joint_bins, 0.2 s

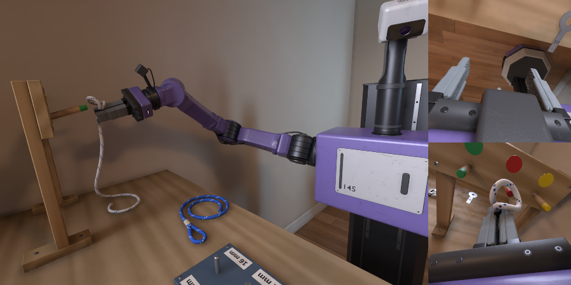R joints 118 66 94 80 50 57 -23, 679 -475 263, 97 -13 -22, 1 -83 56, 8. L joints 168 -13 -33 88 52 -108 3, 443 364 155, 0 0 -100, 0 -100 0, 94. Torso joints 451. Base. Camera 805 132 284, -62 -75 -21, -76 65 -8

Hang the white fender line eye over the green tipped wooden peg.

131 121 128 134 134 134 127 0 128 128 128 128 128 128 128 255 128 128 128 128
